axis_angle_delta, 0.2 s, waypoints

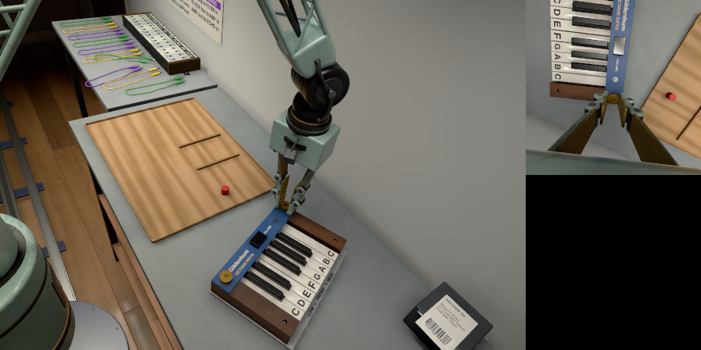R 645 -263 92, 0 0 -100, -23 97 0, 25. Base. Camera 142 -604 732, 55 48 -69, 74 -66 13

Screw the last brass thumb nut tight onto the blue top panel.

position: 0.0 0.0 0.1; rotation: 0.00 0.00 -1.00 7.0; gripper: 1.5
base: 0.0 0.0 0.0
